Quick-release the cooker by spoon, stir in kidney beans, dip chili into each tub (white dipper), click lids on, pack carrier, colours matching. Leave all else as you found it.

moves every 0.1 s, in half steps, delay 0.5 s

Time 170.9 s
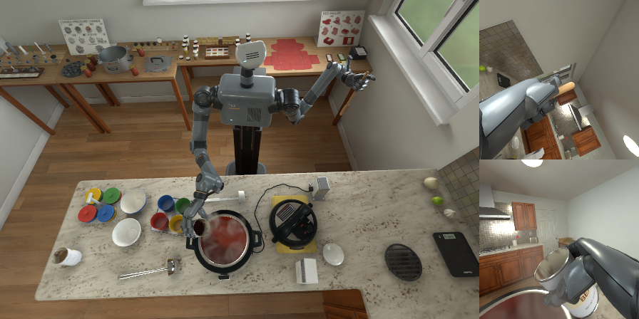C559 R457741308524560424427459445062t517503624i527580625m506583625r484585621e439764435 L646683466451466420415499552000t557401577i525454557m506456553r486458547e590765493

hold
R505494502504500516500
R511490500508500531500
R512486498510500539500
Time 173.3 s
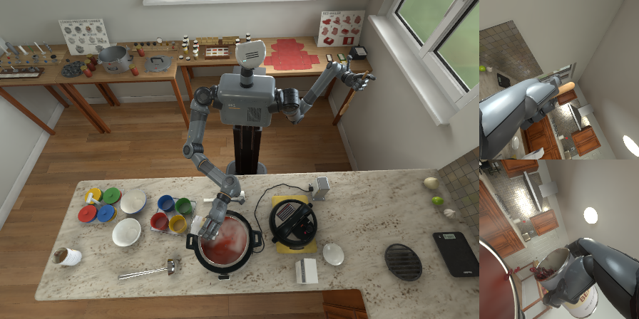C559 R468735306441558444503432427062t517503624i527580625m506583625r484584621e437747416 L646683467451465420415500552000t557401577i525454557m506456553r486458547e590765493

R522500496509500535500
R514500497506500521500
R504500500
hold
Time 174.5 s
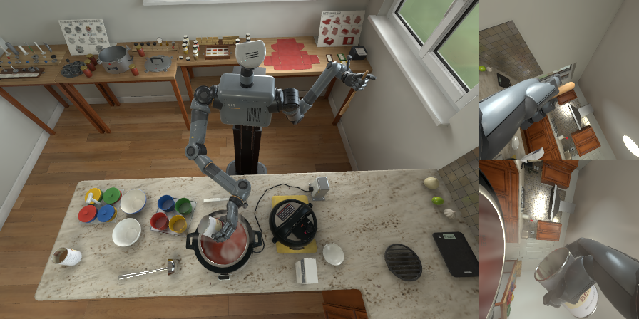C559 R476734304420530449533450420062t517503624i527580625m506583625r484584621e443741410 L646683467451465420415500552000t557401577i525454557m506456553r486458547e590765493

R480498503493500471500e486506508 L467498414501530491500
R475500503493500464500e482510509 L461500393503536490500
R475502503492500462500e483514513 L461500393503536490500i500499500m500499500r500499502
R478500504490500463500 L460498395501536491500
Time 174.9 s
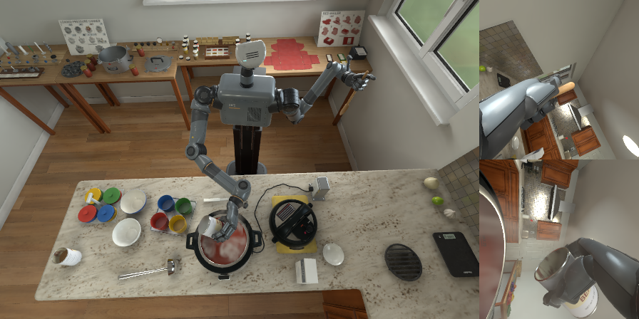C559 R476734304420530449533450420062t517503624i527580625m506583625r484584621e443741410 L646683467451465420415500552000t557401577i525454557m506456553r486458547e590765493

R477498507491500465500 L459498398500534489500r500499501
R477500507493500464500 L461500397502534489500r500499500
R477500507493500464500 L460498395503534490500i500498499m500497499r500498497
R478500504491502465500 L458498394503532492500
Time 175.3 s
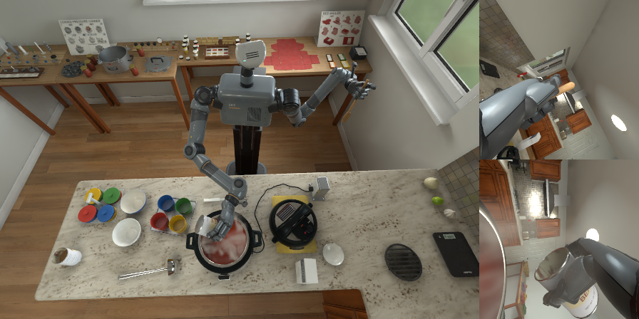C559 R472734305428544447521441422062t517503624i527580625m506583625r484584621e440743412 L639683450434469432427503569000t557401577i525454557m506456553r486458547e592767487

R478502504491502465500 L455500397502532493500e526494450
R481502505491500465500 L452502401502528493500e521494449
R479500506490500463500 L448500402504526494500e519492454
R477502507492500462500 L443500406505522496500
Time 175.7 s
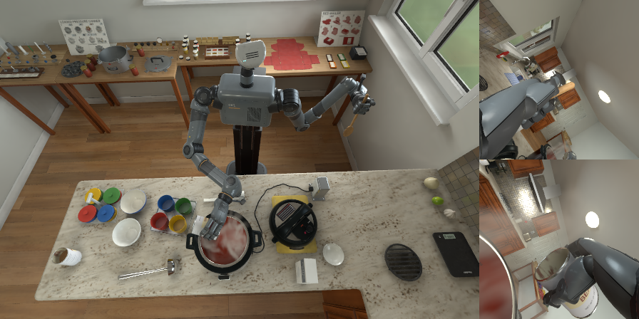C559 R468735306442559443504432426062t517503624i527580625m506583625r484584621e438746415 L630683428416475452449508586000t557401577i525454557m506456553r486458549e597767478

R478504509493500464500 L440502409505520496500
R474510521491500465500 L436502411506518498500
R467518536491502465500e478534549 L435502413506516500500
R459530554491502465500e472540566 L430502417507512502500
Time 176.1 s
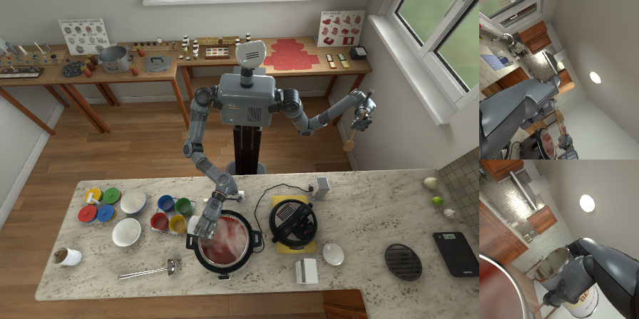C559 R464735307459568439485429431062t517503624i527580625m506583625r484584621e436750419 L619683407406480473471509595000t557401577i525454557m506456553r486458547e603766468

R453538567489502466500e472546583 L425504419507510502500
R449542573488504464500e476546595 L422504423507508502500
R449542575490504463500e483540601 L422504423508508503500
R450542572491502465500e487532606 L422504423506506504500
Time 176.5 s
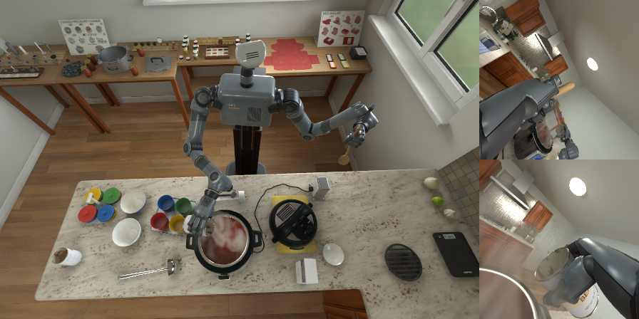C559 R460737310479573435465432435062t517503624i527580625m506583625r484584621e435755425 L606684388402483488487506599000t557401577i525454557m506456553r486458547e606764459

R450544572489502466500e492526608 L422506425506506504500
R450544572489504466500e497520610 L419506428507506502500
R451544574491504465500 L416506431507504502500
R453544573491502465500 L415508434506502500500
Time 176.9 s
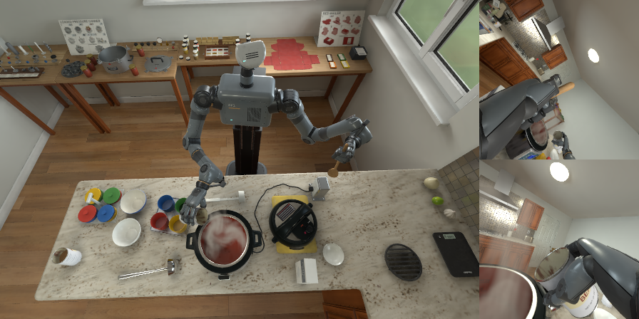C559 R451745324497571430446439441062t517503624i527580625m506583625r484584621e429764442 L590685371402482496496501600000t557401577i525454557m506456553r486458547e607763451

R451544574491502465500 L413510439
R453544573489502466500 L412510442504500499500
R453546573489502466500e532490601 L409512445504500499500
R453546573491502465500e535484594 L407514447503498497500
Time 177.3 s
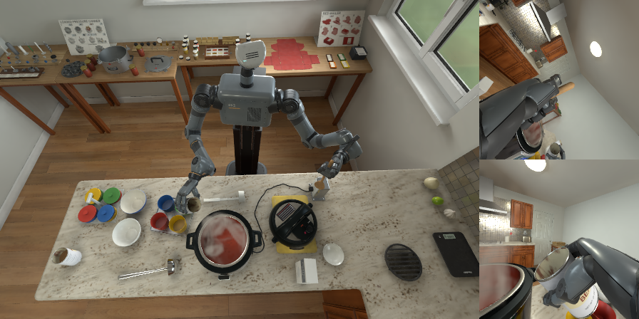C559 R441754339514564424431451447062t517503624i527580625m506583625r484584621e427770465 L572685355402480502503497600000t557401577i525454557m506456553r486458547e606761442

R455546573491502465500e538480584 L405514453
R455546573490502463500e540478577 L402514456500496496500
R455548573491502465500e537476565 L400514457500496494500
R458550565491504469500e532480552 L400514457500496494500e453494456
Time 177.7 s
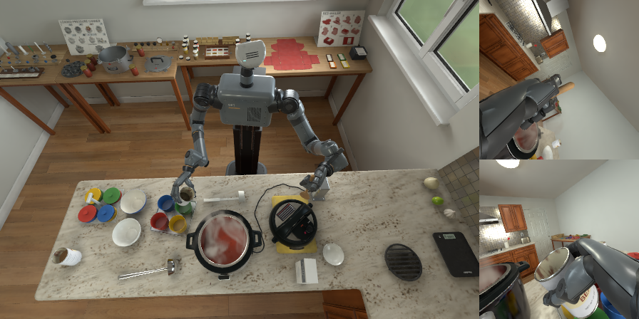C559 R431763355529552420419468450062t517503624i527580625m506583625r484584621e431771489 L553687343402481504505494600000t557401577i525454557m506456553r486458547e603759433

R467554553493502475500e528486534 L400516457500496494500e445496457
R480564533495500482500e530498512 L400516457502496493500
R492572514499500492500e533510492 L400514457502496495500
R501578502e533516479 L400514457500496496500
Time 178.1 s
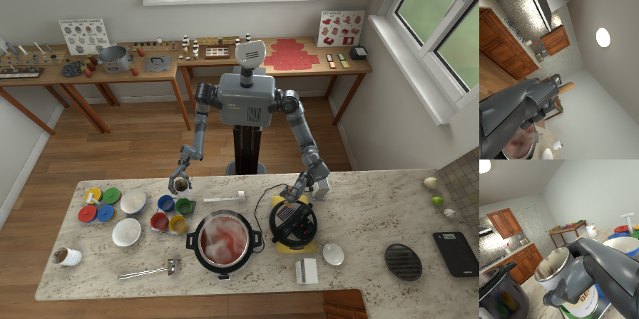C559 R422772371540537416413487453062t517503624i527580625m506583625r484584621e439766508 L532691333401484503505493600000t557401577i525454557m506456553r486458547e598757424

R504576499e531518473 L400516457500496494500
R503562501e523516476 L401516458500494494500
R505548502e517512483 L399514459500494496500
R501522502e507504491 L399514459500496496500
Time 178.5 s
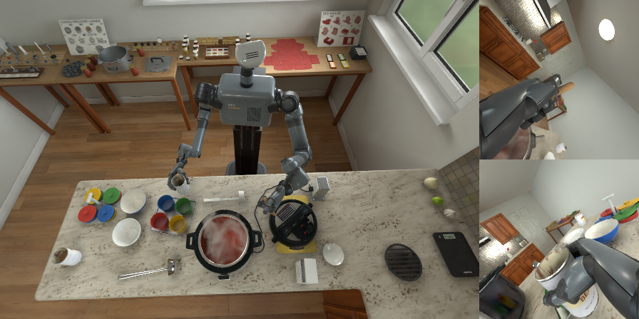C559 R416784380544526414411500454062t517503624i527580625m506583625r484584621e445763516 L510694324401488502503493600000t557401577i525454557m506456553r486458547e588755414

Re499500498 L399514459500496494500e439462468
R500502500 L401514458500496494500e455450461
L410514459500496494500e464444462
L444508472e476462477
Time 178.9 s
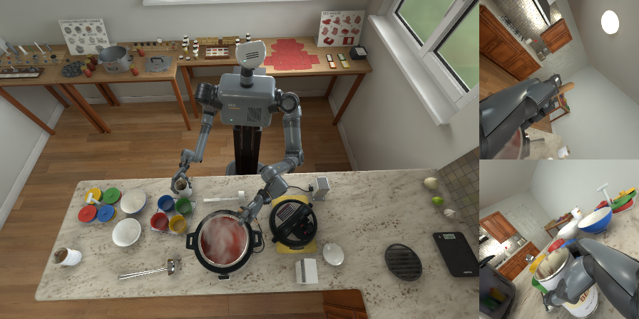C559 R416799380544526414411500455062t517503624i527580625m506583625r484584621e452767511 L489697315400492500501493600000t557401577i525454557m506456553r486458547e574752406

Le491486493
L499502498m500498500
Li500499499r500499499
R500498500
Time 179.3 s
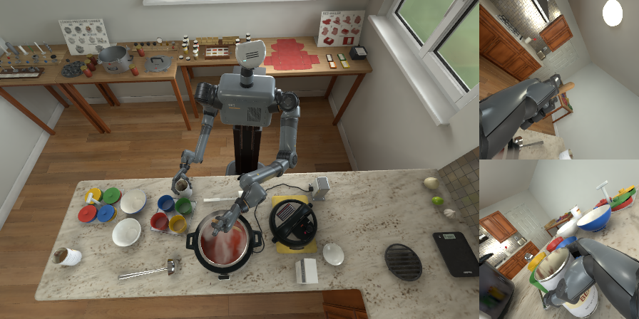C559 R416800380544526414411500455062t517503624i527580625m506583625r484584621e453767510 L467700307400497499499493600000t557401577i525454557m506456553r486458547e562744398

hold
hold
hold
hold
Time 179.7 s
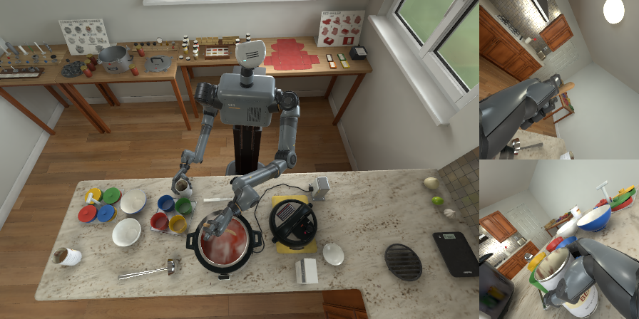C559 R416800380544526414411500455062t517503624i527580625m506583625r484585621e453767510 L462701305400498498498493600000t557401577i525454557m506456553r486458547e559739395

hold
hold
hold
hold
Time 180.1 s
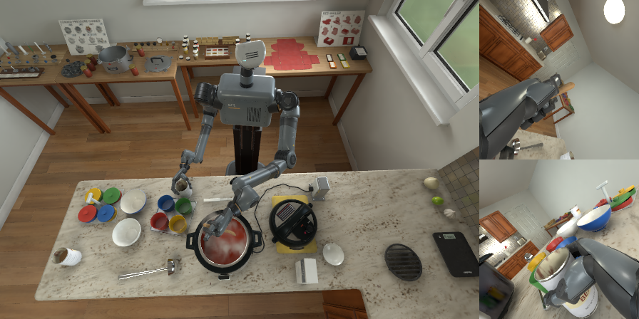C559 R416800380544526414411500455062t517503624i527580625m506583625r484585621e452767510 L462701304400498498498493600000t557401577i525454557m506456553r486458547e559739395

Rt501518500i499487498m500492499r500497500 L486520509501514497500
Rt500506501i500496500m500497500r500499500 L474542516502528495500
Rt500499500i500501500m500501500r500501500 L473552514503534492500i500499500m500499500r500499502
Rt500499500i500501500m500501500r500501500 L475554514503534492500
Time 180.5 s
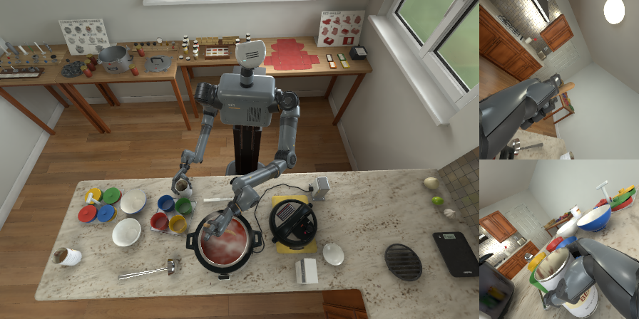C559 R416800380544526414411500455062t517503624i527580625m506583625r484585621e452767510 L462701304400498498498493600000t557401577i525454557m506456553r486458547e559739395

Rt500499500i500501500m500502500r500502500 L478558515502530495500r500499501
Rt500499501i500502500m500502500r500503500 L480568516502524495500r500499500
Rt500495500i501507500m500507500r499507500 L489580515503514497500i500498498m500498499r500499498
R498498505t501489498i502519500m500515500r499512500 L496590517506508498500r500498497
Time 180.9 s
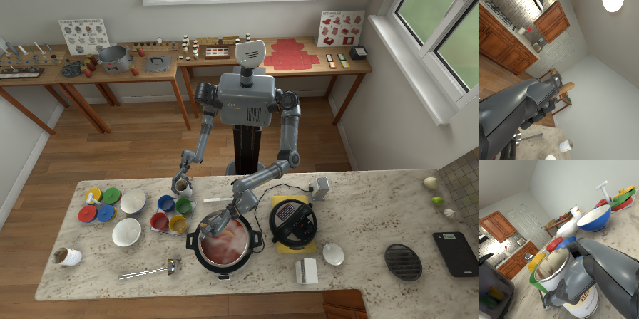C559 R416800380544526414411500455064t517501624i527581625m506584625r484585621e452767510 L458707307401500511511492599000t557401577i525454557m506456553r486458547e562736394

R487494528t501488497i502522498m500517500r499515500 L501586519508506499500
R475490552t500493498i501512498 L503572525511508500500i500499500m500499501r500499501
R470482561501498502500t500498499 L503562531513510501500
R470472556503496503500t500503501i500498501m500500499r500501500 L505554530513510499500
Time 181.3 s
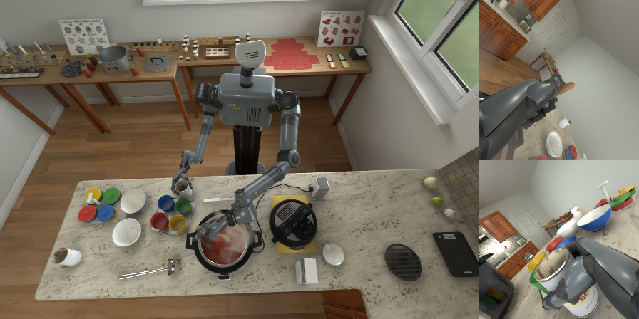C559 R416800380544526414411500455071t517498624i527584625m506587625r484588621e452767510 L454721310405503530529489595000t557401577i525454557m506456553r486458549e560731391

R475456542507490508500i500497502m500500499r500499500 L526538512504502494500i500499499m500498499r500499498
R481442529514486514500t500505502m500497500r500497500 L546520491492494490500r500499497
R490434514516480520500 L546510468481488490500
R501430504517478521500t499501500i500497500m500497500r500497500 L529506453476486492500
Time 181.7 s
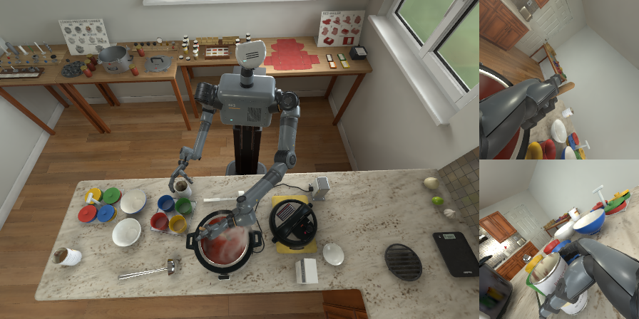C559 R412798387544527414411500455096t517487622i529605624m506604625r482604621e451765515 L454738315406500535534483592000t557401577i525454557m506456553r486458549e558738395

R512442491516478524500t499504500i500495500m500495500r500495500 L500504444475486497500
R523456483514478527500t500507500i499494500m500493500r501494500 L473502446478486500500
R534470476509478529500t500511501r501494500 L453498456482490505500i500499500m500499501r500499502
R543478471505478530500i499494500m500493500r501493500 L440492471488494509500m500499500r500499501
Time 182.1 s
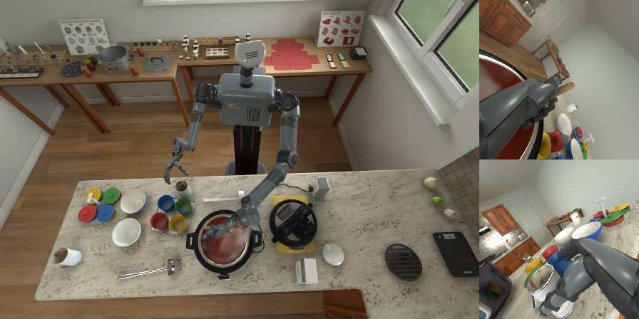C559 R408788396548537420415497447095t517491623i529602625m506603624r482602621e439754526 L460745316406505534533482593000t557401577i525454557m506456553r486458548e563742398

R548484469506478532500t500504499i499490500m500490500 L438488496500502511500
R553488469508478531500t500504498i499489500m500493500r501493500 L444486517508508510500r500499500
R553494469508478531500t500507499i499491500m500495500e433464446 L460488535516512509500i500498499m500498499r500499498
R553500469509478529500t500510500i500496500m500495500r501493500e430458434 L478490543522514507500r500499497
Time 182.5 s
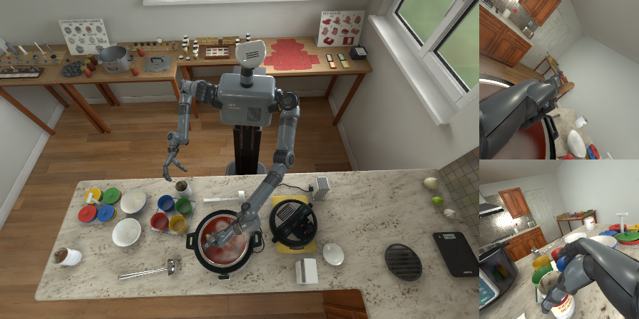C559 R412778394552554434426489433083t517496623i528595625m506596625r483596621e418737529 L459746304403511523523497597000t557401577i525454557m506456553r486458547e557739396

R553508469511478528500t500504500i500496500m500495500e432456423 L502496546525514503500i500499500m500499501r500499501e550550509
R553514469512478527500t500504500i500495500m500495500r500495500e436452411 L523500549523514500500m500499500r500499501
R553522469512478527500t500503500m500495500r500495500e443454400 L544508543517512494500
R551530472515480529500t500503500m500495500r500495500e453460394 L556510530509508490500m500499500r500499500
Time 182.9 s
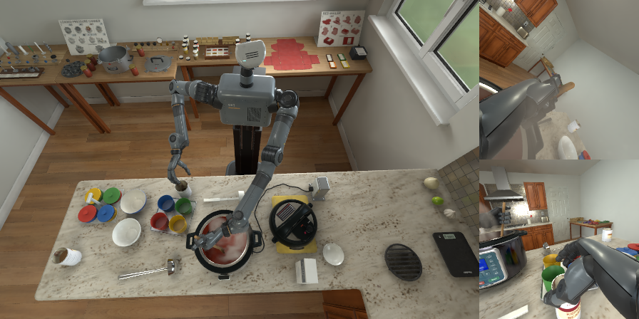C559 R422776388547569445443477421064t517505624i527584625m506587625r484588621e406731522 L446744305403503526526498597000t557401577i525454557m506456553r486458549e541727393

R548538473519480527500t500499500m500499500e468476392 L564510510500500489500i500499498m500498499r500499497
R545542472521480526500t500505499i500497499m500499499 L560510490492494490500i500498498r500498497
R545544472519480527500t500502500i500500499m500499500 L546510470481490490500
R548544473519480527500t500503500i500499500 L527506453476486492500i500499499r500499498
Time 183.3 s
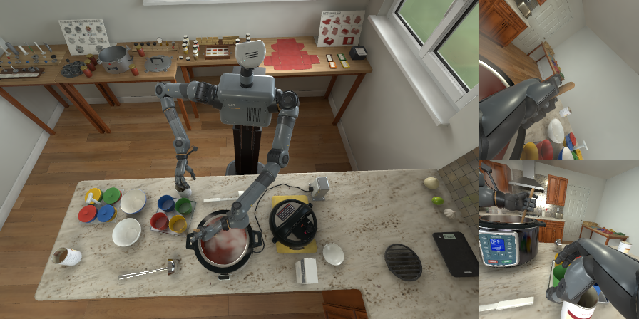C559 R433779383539582459462474412051t517512624i526578625m506581625r484581621e391722505 L448743315407496536536482592000t557401577i525454558m506456554r486458549e549736395

R550546475520480525500t499500500i500502500 L500502444475486497500
R550546475520480525500 L473500446477486500500
R548546473521480526500i500501500 L452498458482490505500i500499500m500499501r500499502
R545544477518480525500 L441494473490496508500m500499500
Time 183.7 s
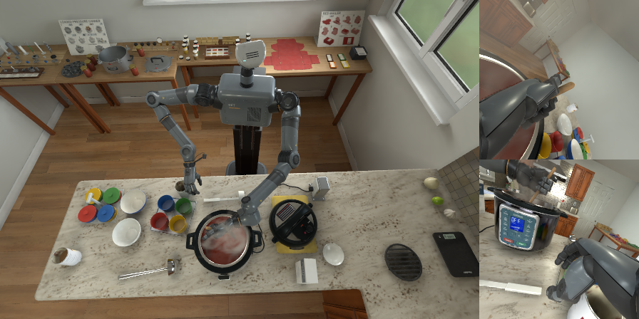C559 R442788377526593475480480404044t517516623i526575624m506578624r485578621e384718483 L460746316406504534533481593000t557401577i525454557m506456553r486458548e564742397

R529526487510486515500 L437488496500502511500r500499501
R512508498504496505500 L442486518507508512500m500499500r500499501
R501498502 L460486535514512510500
L477486547522514507500i500499500
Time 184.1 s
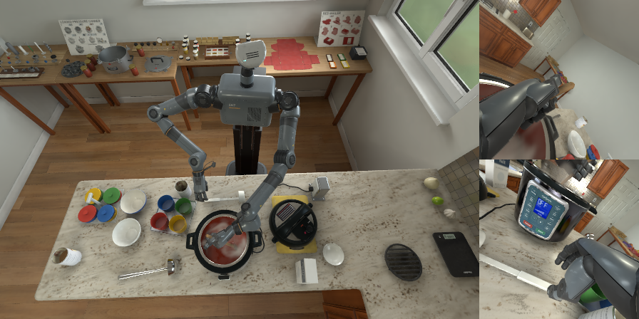C559 R452799373509599492497493400044t516517623i526577624m506577625r485577621e386727465 L459746304403511523523498597000t557401577i525454557m506456553r486458547e558738395

L504494550524514502500r500499501
L525502548523514498500e569552508
L545508541519512495500e579540504
L556510530512508491500i500499498m500498499r500499497e579530504
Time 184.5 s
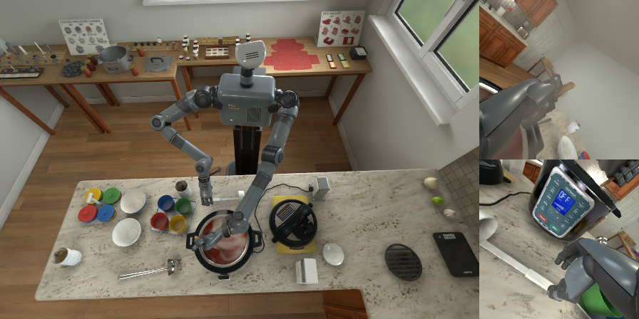C559 R456804370500600500505500400044t516516623i526577624m506577625r485577621e390733455 L446744304403502526526498597000t557401577i525454557m506456554r486458550e541727393

L560512512500502489500i500498498r500499495
L558510491489494489500
L546508470481488490500
L529508459477488491500i500499499
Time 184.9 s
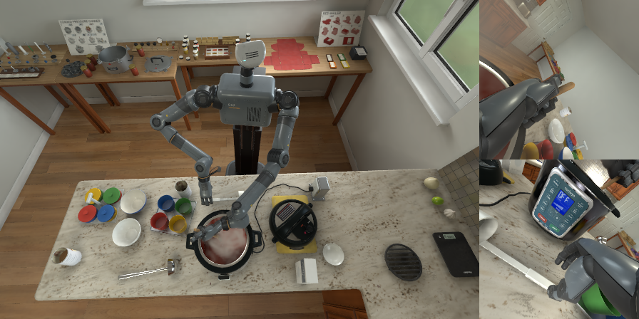C559 R456804371500600500505500400044t516516623i526577624m506577625r485577621e390733455 L448743315407497536536483592000t557401577i525454557m506456554r486458551e549736395

R500500500 L514504469485492495500
L502502489
L499500498
hold
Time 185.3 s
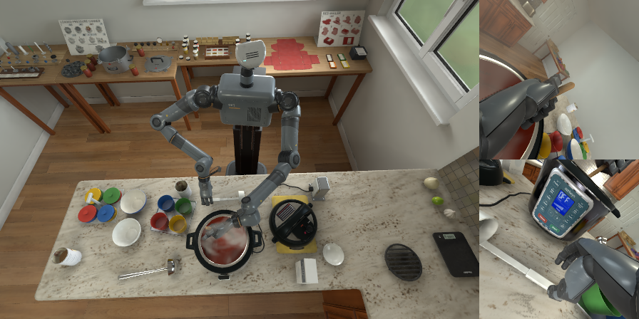C559 R456804371500600500505500400044t516516623i526577624m506577625r485577621e390733455 L460745316406504534533482593000t557401577i525454557m506456553r486458548e564741396

hold
hold
hold
hold
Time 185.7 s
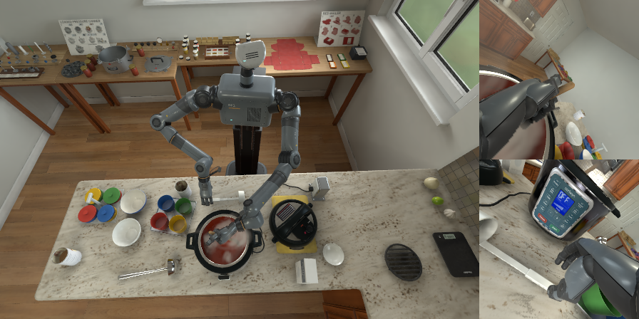C559 R456804371500600500505500400044t516516623i526577624m506577625r485577621e390733455 L463747310405510529528489595000t557401577i525454556m506456553r486458547e564740396

hold
hold
hold
hold
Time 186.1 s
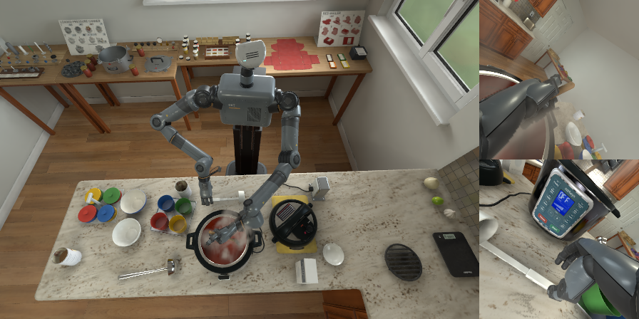C559 R456804371500600500505500400044t516516623i526577624m506577625r485577621e390733455 L463747310405510529528489595000t557401577i525454556m506456553r486458547e564740396

hold
L487500477490494502500
L470498456480488503500
L451496456481490505500i500499500m500499501r500499502
